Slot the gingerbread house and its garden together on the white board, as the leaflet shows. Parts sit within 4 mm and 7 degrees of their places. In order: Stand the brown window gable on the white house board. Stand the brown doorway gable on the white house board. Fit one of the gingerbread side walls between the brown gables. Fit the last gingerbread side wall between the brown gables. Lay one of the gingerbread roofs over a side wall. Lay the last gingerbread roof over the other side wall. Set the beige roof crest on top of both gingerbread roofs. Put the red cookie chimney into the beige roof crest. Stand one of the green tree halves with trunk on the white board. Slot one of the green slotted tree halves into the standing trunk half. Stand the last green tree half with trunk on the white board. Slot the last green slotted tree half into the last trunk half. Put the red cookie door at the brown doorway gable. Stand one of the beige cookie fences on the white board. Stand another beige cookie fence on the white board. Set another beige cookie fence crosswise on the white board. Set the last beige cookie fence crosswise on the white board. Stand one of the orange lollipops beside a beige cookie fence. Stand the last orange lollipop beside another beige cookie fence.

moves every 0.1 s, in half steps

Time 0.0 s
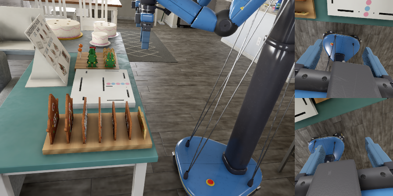C530 R502573585500600500493500600094e577538567 L512572485500600500493500600094e585537462

hold
B501500500
B504499500
R500500500 L500500500 B508498500
B512497501
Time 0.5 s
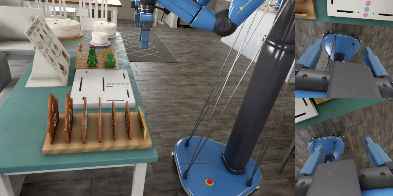C530 R501572585500600500493500600094e575538567 L511571485500600500493500600094e583537463

B516496501
B519495501
B522494501
B525493502
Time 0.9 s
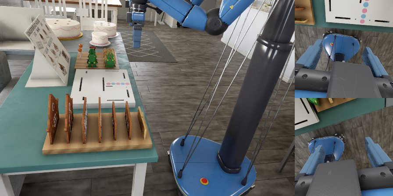C530 R492573587500600500493500600094e566538569 L502572486500600500493500600094e575537464

B527492502
B529492501
B531492501
B533492502
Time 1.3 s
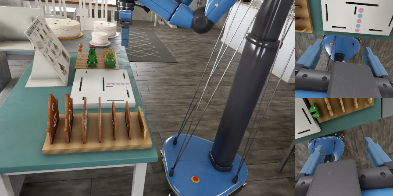C530 R479573589500600500492500600094e553538571 L489571488500600500492500600094e562537466

B534491502
B534491502
B534491502
B533491502
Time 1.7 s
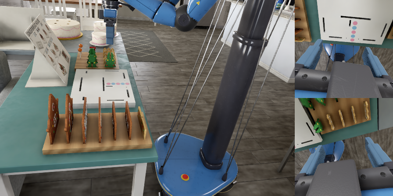C530 R462573590500600500492500600094e537538573 L473572490500600500491500600094e547537469

B532491502
B530492502
B529493501
B527493501
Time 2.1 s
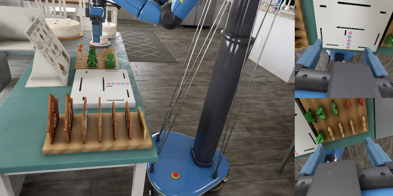C530 R448573592500600500491500600094e523538575 L459572492500600500491500600094e533537471

B524494501
B520494501
B517495501
B514496501
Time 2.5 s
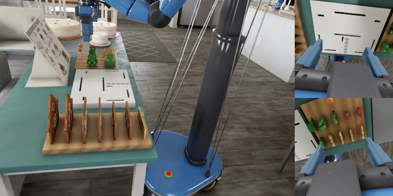C530 R438573593500600500491500600094e513538577 L450572493500600500491500600094e523537472

B510498501
B506499500
hold
hold
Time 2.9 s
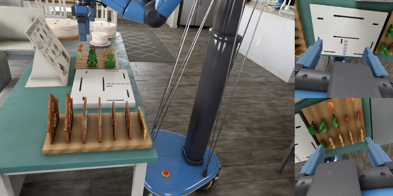C530 R435573594500600500491500600094e510538577 L447572493500600500491500600094e520537473

hold
hold
hold
hold
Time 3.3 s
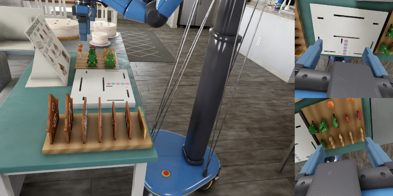C530 R436573594500600500491500600094e510538577 L447571493500600500491500600094e520537473

hold
hold
hold
R525502520503506507500 L500502485500510500460
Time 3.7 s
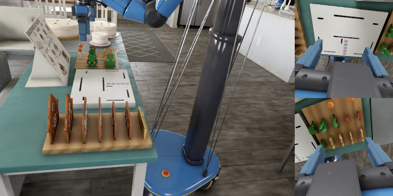C530 R435573594500600500491500600094e510538577 L447572493500600500491500600094e520537473

R548508541506514515500 L497506469500520500460
R566512558508520520500 L496510457500528500460
R578512568509522524500 L496510446500534500500
R583512570510524526500 L493512434500536500460
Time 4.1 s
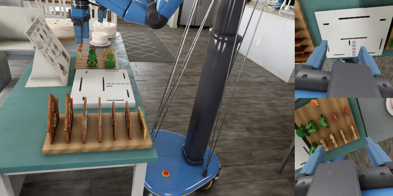C530 R449575606486599506505494600094e528545577 L446574484500600500511500599066e521538469

R578512568509524524500 L493516428500538500460
R562510555508520520500 L493518421500538500500
R543506539508516516500 L491518416498538501500
R523504521506510509500 L489520412498538501500
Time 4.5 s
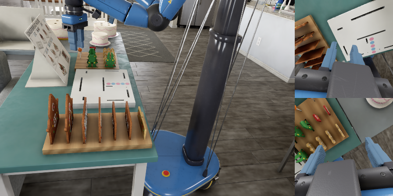C530 R462577617472595515520491598094e545549572 L445577469500600500536499593033e521539463

L489522412500538500500
L489520412500538500500
L488520410498538501500
L490520409499538503500
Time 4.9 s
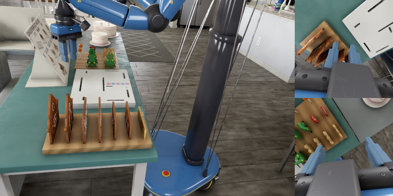C530 R464578619471594517523490597094e547549572 L442582449501600500562499579026e520538456

L491520411501538502500
L492520413500538500500
L491518416498538501500
L491518422498538501500
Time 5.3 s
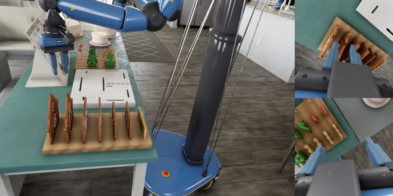C530 R464578619471594517523490597094e547549572 L440587427500600501584500554026e517535448

L493518428498538501500
L493516434498536501500
L494514442498534501500
L497512454500530500500
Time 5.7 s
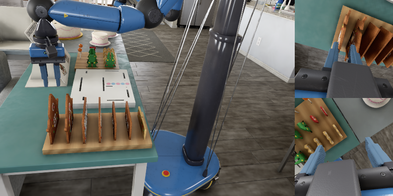C530 R464578619471594517523490597094e547549572 L438591412500600500596500529026e513531441

L499510464500524500500
L499508481
L500506496498504501500
hold
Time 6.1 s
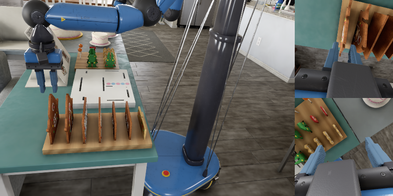C530 R464578619471594517523490597094e547549572 L438593408500600500598500518026e511530439

hold
hold
hold
L501516497
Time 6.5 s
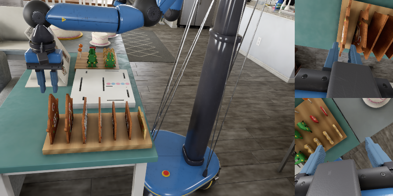C530 R464578619471594517523490597094e547549572 L438594408500600500598500518026e512530439

L501532497
L502534499
L502530499
L502522499
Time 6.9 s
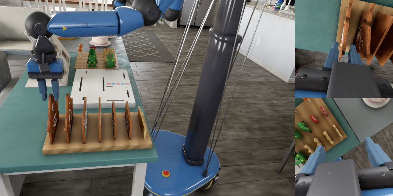C530 R464578619471594517523490597094e547549572 L438601407500600500598500518026e511529438

L500512500
L500504500
hold
L500500500500500500482
hold
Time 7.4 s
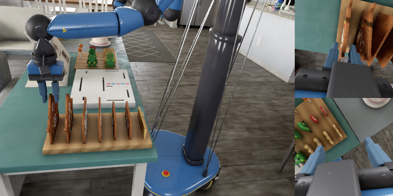C530 R464578619471594517523490597094e547549572 L438602407500600500598500518025e511529438

hold
hold
hold
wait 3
L500486500
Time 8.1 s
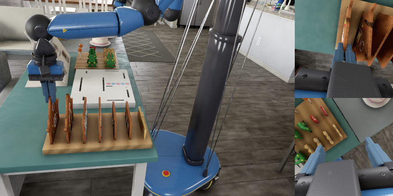C530 R464578619471594517523490597094e547549572 L438602407500600500598500518007e511529438

L500472500
L502458499
L501450504
L501452523
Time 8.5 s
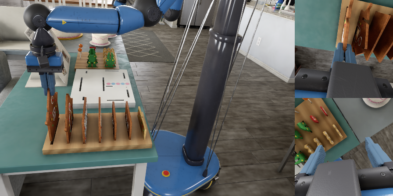C530 R464578619471594517523490597094e547549572 L438594407500600500598500518007e512530439

L499462546
L496474566
L495482581
L496488594501502502500
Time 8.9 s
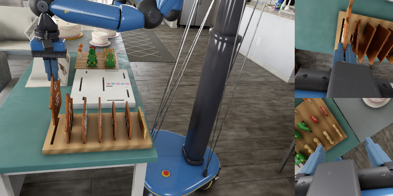C530 R464578619471594517523490597094e547549572 L438587421500600499598500518007e514533445

L497492602
L498496606
L497500608
L497504608
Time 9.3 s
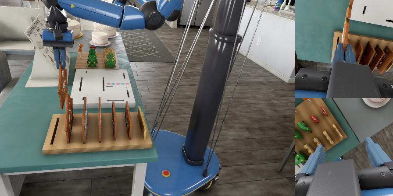C530 R464578619471594517523490597094e547549572 L437587444499600499599501517007e516536455

L500508610
L502510609
L504510608
L505512606
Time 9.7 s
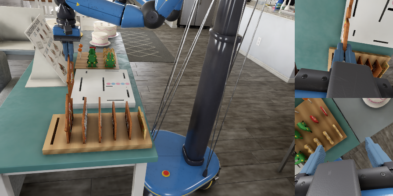C530 R464578619471594517523490597094e547549572 L437589469499600499599501517007e517536464

L505514601500498500500
L506514592
L507516583502500499500
L507516566502500499500
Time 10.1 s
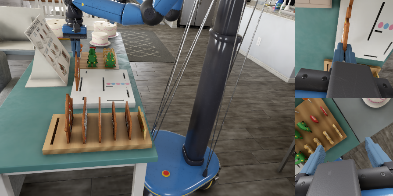C530 R464578619471594517523490597094e547549572 L438592488499600499598501518007e516535472

L505512552
L503508529
L501506508
hold
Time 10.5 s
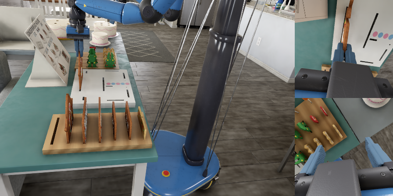C530 R464578619471594517523490597094e547549572 L439595497500600499598500518007e516534475

L499500498
hold
hold
hold
L500502500
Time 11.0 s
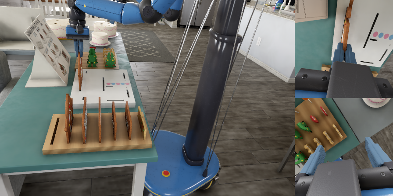C530 R464578619471594517523490597094e547549572 L439595497500600500598500518007e516534474

L498506501
L498506501
L500504500
L500504500
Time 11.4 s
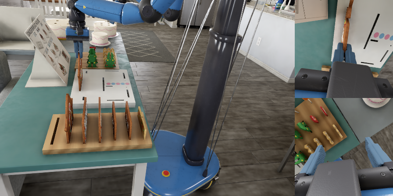C530 R464578619471594517523490597094e547549572 L438597497500600500598500518007e515534475

L500504500
L500504500
L502504499
L502506499
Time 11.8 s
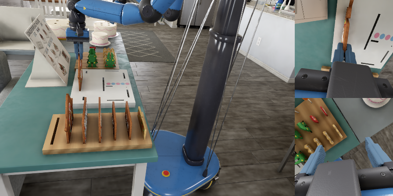C530 R464578619471594517523490597094e547549572 L438598497500600500598500518007e515534475

L500508500
L500510500
L500510500
L500510500
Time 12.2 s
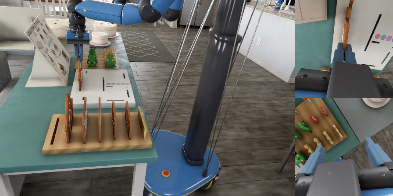C530 R464578619471594517523490597094e547549572 L438601497500600500598500518007e515534475

L500506500
hold
hold
L500500500500500500519
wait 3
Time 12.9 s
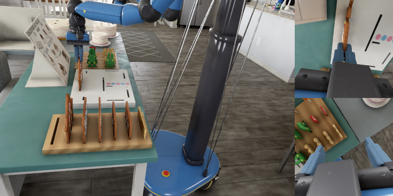C530 R464578619471594517523490597094e547549572 L438602497500600500598500518007e515534475

hold
hold
L502498495
L506488472
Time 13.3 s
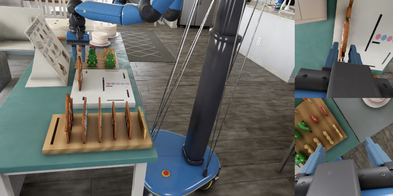C530 R464578619471594517523490597094e547549572 L438601496500600500598500518026e515534474

L510478444
L515476423
L517476412
L518480403
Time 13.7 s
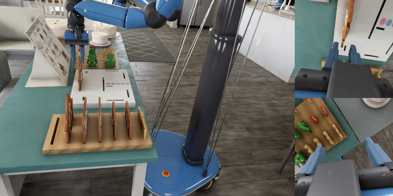C530 R464578619471594517523490597094e547549572 L441597483500600500598500518026e520538468

L516482399
L516486397
L514488394
L516492393
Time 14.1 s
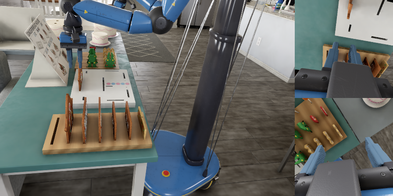C530 R464578619471594517523490597094e547549572 L445593458500600500598500518026e525540460

L513492392
L512494394
L511494397
L512496405
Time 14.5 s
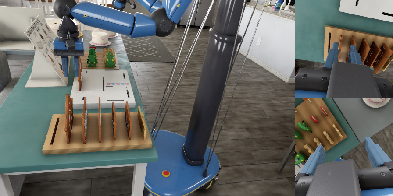C530 R464578619471594517523490597094e547549572 L448592434500600500598500518026e525540452

L512498409
L511502418
L510502427
L509502441
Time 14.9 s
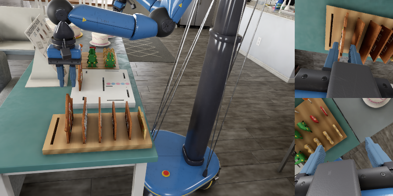C530 R464578619471594517523490597094e547549572 L450592416500600500598500518026e524539445

L509504456500500500500
L506506476
L500504494
hold
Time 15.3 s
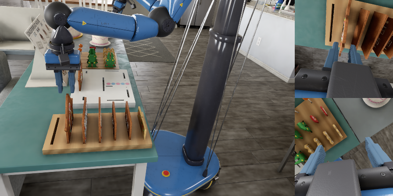C530 R464578619471594517523490597094e547549572 L451593410500600501598500518026e524538443

L501500502
hold
L500500500
L500502500
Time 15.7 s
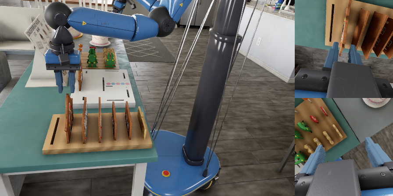C530 R464578619471594517523490597094e547549572 L451593410500600500598500518026e524538443

L500516500
L500530500
L500534500
L500530500
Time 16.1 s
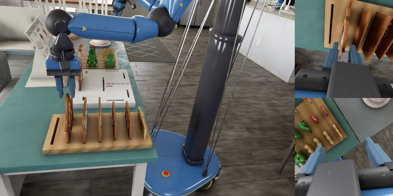C530 R464578619471594517523490597094e547549572 L451599410500600500598500518026e524538443

L502522499
L502512499
L500504500
hold
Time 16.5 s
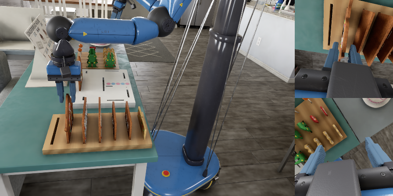C530 R464578619471594517523490597094e547549572 L451602410500600500598500518026e524538443

hold
L500500500500500500482
hold
hold
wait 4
